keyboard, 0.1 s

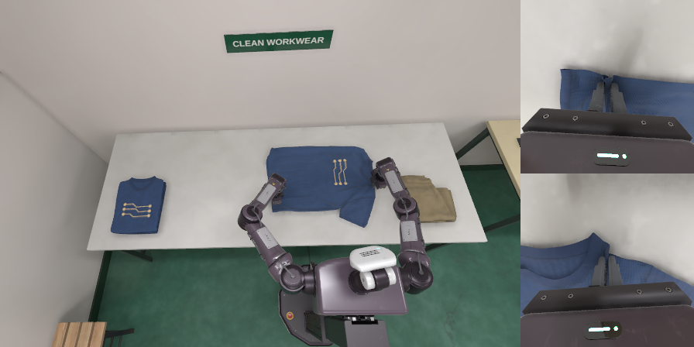R 620 1540 656, 0 100 0, 15 0 -99, 4. L 25 1539 569, 0 100 1, -15 -1 99, 11. Base. Camera 1554, -4 90 44, 100 4 0

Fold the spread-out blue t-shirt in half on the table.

L> x5
